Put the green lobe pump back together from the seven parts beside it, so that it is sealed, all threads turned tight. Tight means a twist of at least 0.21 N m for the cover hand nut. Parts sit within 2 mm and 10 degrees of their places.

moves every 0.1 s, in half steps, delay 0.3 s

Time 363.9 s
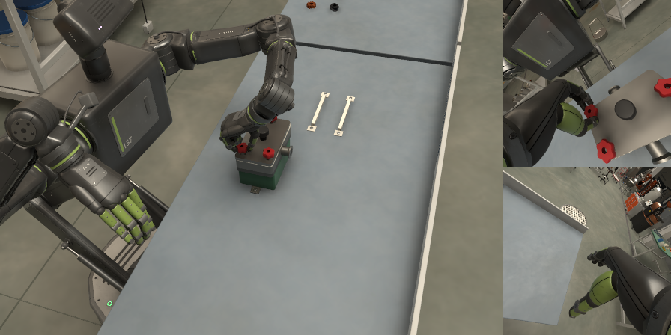C545 R426679406500600501588500452096t515488623i521606624m504606625r487607622l472604602e353684403 L474735503500600499591500458021t521472624i524434625m506437625r489457556l478458551e500694563

L504496504501520499500e494484483
hold
Lt491470488
hold
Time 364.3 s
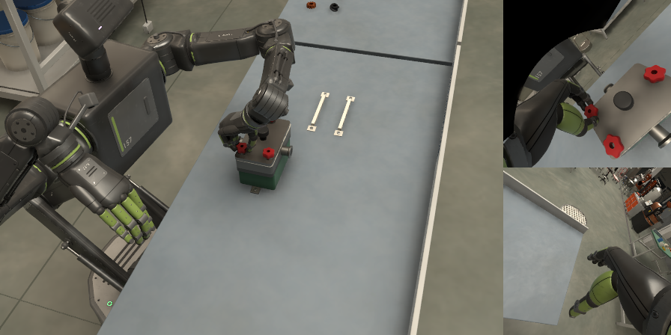C545 R426679406500600501588500452096t515488623i521606624m504606625r487607622l472604602e353684403 L474735503500600499582500443021t521472624i524434625m506437625r490457556l478458551e499693559

hold
Lt495485495i499509497m500509496
Lt501500500i500501500m500501500
Lt501502500i500498500m500498500
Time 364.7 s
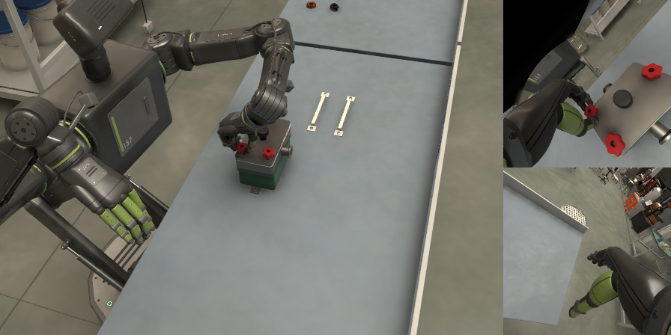C545 R426679406500600501588500452096t515488623i521606624m504606625r487607622l472604602e353684403 L474735503500600499581500442021t520472624i524434625m506437625r490457556l478458551e499693559

L503496506t500504500i500496500m500496500
Lt498510500i500490500m501488500r500501502l500501501
Lt496510500i500490500m501487499r501503503l501502505
Lt496507500i500495500m501488499r500501505l500501503
Lt496502500m501497500r500501503l501502505
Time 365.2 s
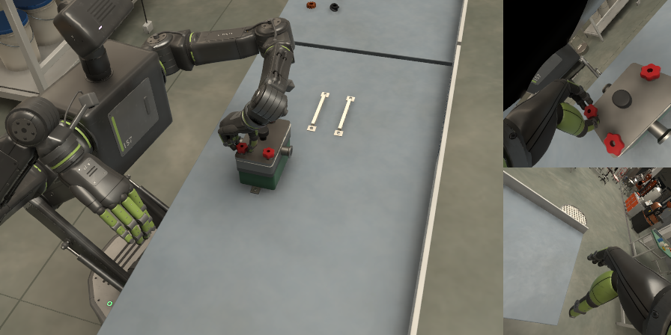C545 R427679406500600501588500452096t515488623i521606624m504606625r487607622l472604602e353684403 L475735504500600499581500441032t520476624i524428625m505431626r490457556l478458551e499693559

Lm500501500r500499505l501501504
Li500501500r500501505
Lr500501505
Ll500500502
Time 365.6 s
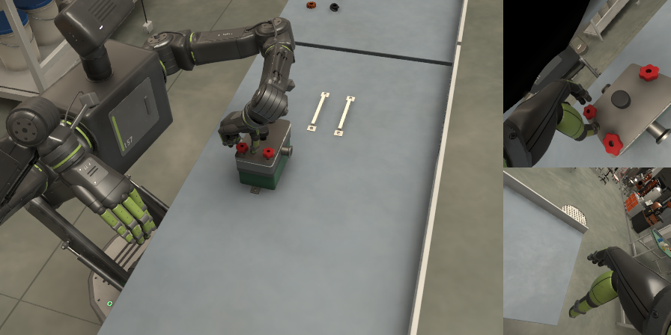C545 R426679406500600501588500452096t515488623i521606624m504606625r487607622l472604602e353684403 L475735503500600500581500441045t516483624i524423625m506422625r490459561l478461557e499692558

hold
hold
L499490501
L500474503500496500500
L506466500500474500500e497478514
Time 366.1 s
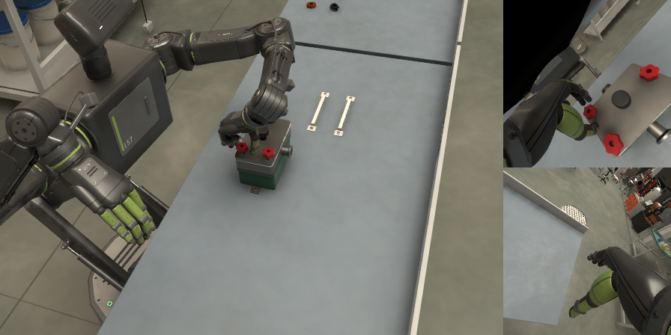C545 R426679406500600501588500452096t515488623i521606624m504606625r487607622l472604602e353684403 L475735503500600500581500441045t515483624i524424626m506423625r490460566l479461560e499692558

L516468496500444500500e500480534
L528476491497420500500e503488551
L541488487497406500500e505498561
L547494484499402499500e502498561
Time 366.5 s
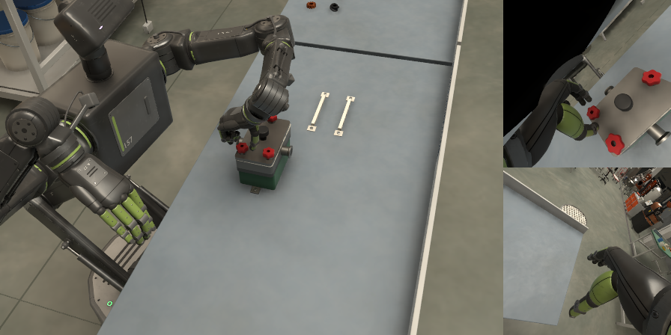C545 R426679406500600501588500452096t515488623i521606624m504606625r487607622l472604602e353684403 L476730503500600500588500453045t515483624i524424626m506423625r490460566l479461560e499689562

L545496483499404499500e499496561
L537498486499418499500e496494552
L528498491499440499500e496494538
L516498496500464500500e497496523
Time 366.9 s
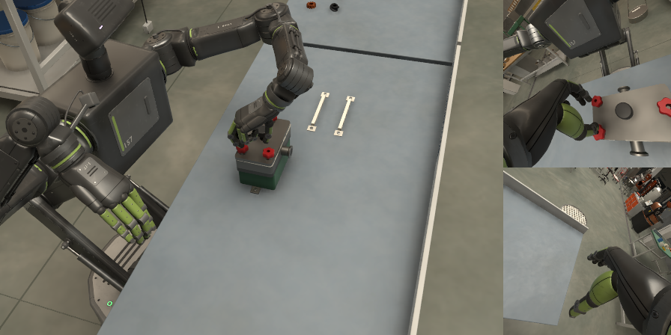C545 R427679406500600501588500452096t515488623i521606624m504606625r487607622l472604602e353684403 L485727499501600500598500522045t515483624i524424626m506423625r490460566l479461560e499688575

L507498499e499498510
L501500501499498499500
hold
hold
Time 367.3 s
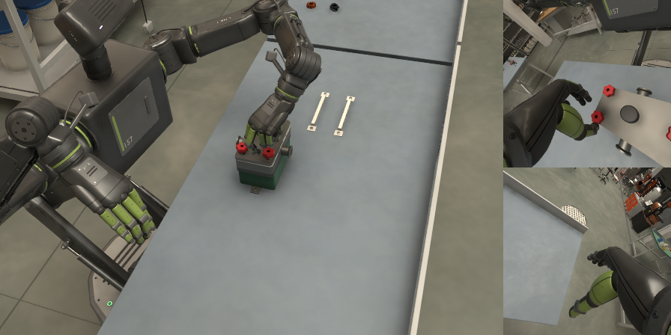C545 R426679406500600501588500452096t515488623i521606624m504606625r487607622l472604602e353684403 L491727497500600500582500558045t515483624i524424626m506423625r490460566l479461560e498687580

hold
hold
L497498503
hold
L499496504
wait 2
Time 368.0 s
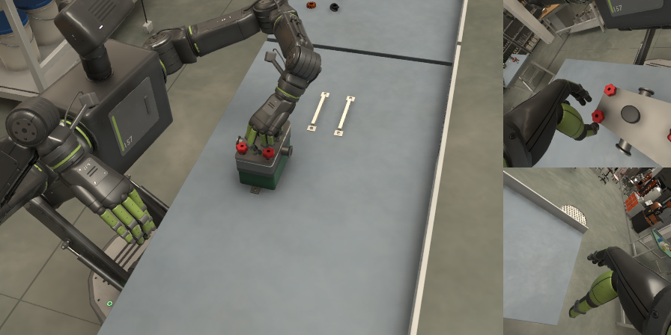C545 R426679406500600501588500452096t515488623i521606624m504606625r487607622l472604602e353684403 L491727497501600500582499558045t515483624i524424626m506423625r490460566l479461560e498687580

L501508504499496501500
L503518506499492501500
L503524508501492501500
L501526507501494501500
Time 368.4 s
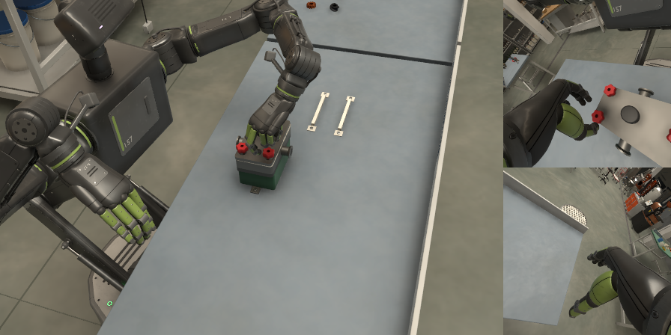C545 R426679406500600501588500452096t515488623i521606624m504606625r487607622l472604602e353684403 L491727497501600500581500558045t515483624i524424626m506423625r490460566l479461560e498687581

L501524504500496500500
L500518503
hold
L499502501
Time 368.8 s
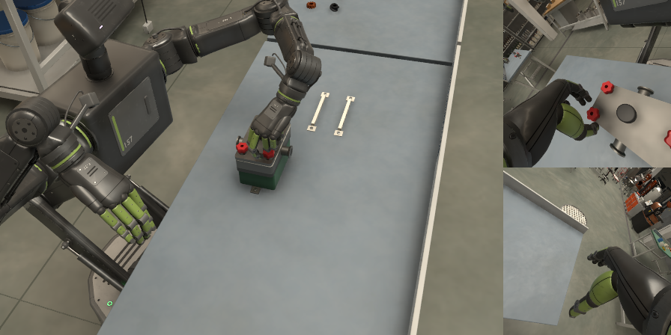C545 R427679406500600501588500452096t515488623i521606624m504606625r487607622l472604602e353684403 L491733498500600500578500562045t515483624i524424626m506423625r490460566l479461560e499690583

hold
hold
Lt500495500i500505500m500504500
hold
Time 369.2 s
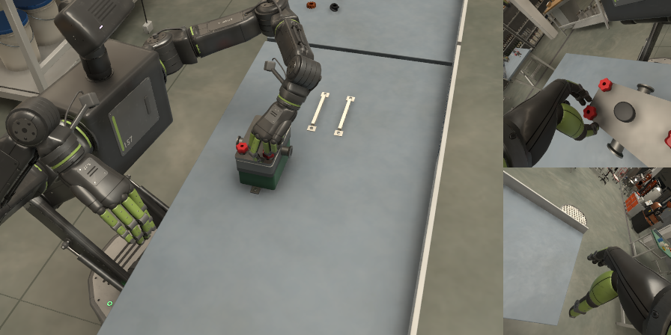C545 R426679406500600501588500452096t515488623i521606624m504606625r487607622l472604602e353684403 L491735498500600500578500563045t515483624i524424626m506423625r490460566l479461560e499691583

Li500505500m500504500
Lt499496500i500506500m500504500
Li500505500m500504500
Lt500497500i500506500m500504500
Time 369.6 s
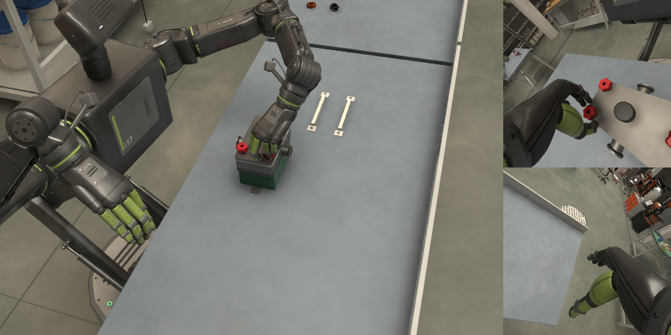C545 R426679406500600501588500452096t515488623i521606624m504606625r487607622l472604602e353684403 L491735498500600500578500563036t516478624i524428626m506427625r490460566l479461560e499691583

Lt500496500i500506500m500504500
Lt500496500i500506500m500504500
Lt500499500i500500499m500504500
Lt500501500m500504500
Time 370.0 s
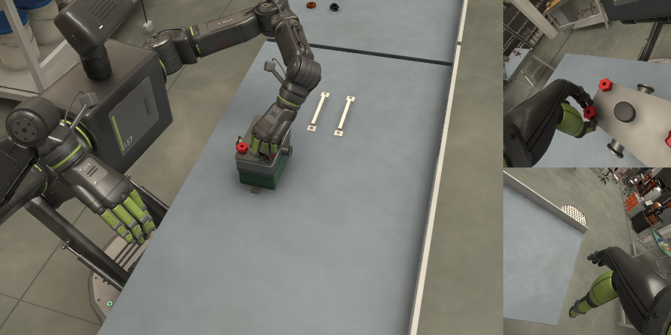C545 R426679406500600501588500452096t515488623i521606624m504606625r487607622l472604602e353684403 L491735498500600500578500563027t515475624i524434626m506432625r490460566l479461560e499691583

Lt501493498i499506498m500502499
Lt502480495i498513497m500507497r500500497l500500498
Lt502474492i498516496m500510496l501500497
L500498503500502500500m500510496r500500497
L500498503500506500500r500500497l501499497
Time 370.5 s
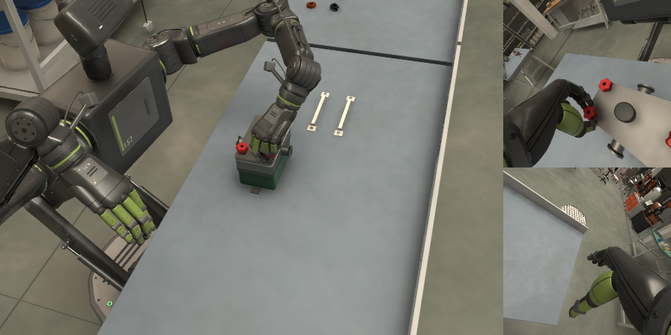C545 R426679406500600501588500452096t515488623i521606624m504606625r487607622l472604602e353684403 L491735498500600500578500563025t515474624i524435625m506434625r490460566l479461560e499691583

L500498503500508500500t502475491i497515495r500500497
L499498504500508500500t503472490i497517495m499512495r500500497l500500498
L499498504499510499500t503469488i496519493m499514494r500500497l500500498e500496494
L500498503499514499500t503468487l500500498
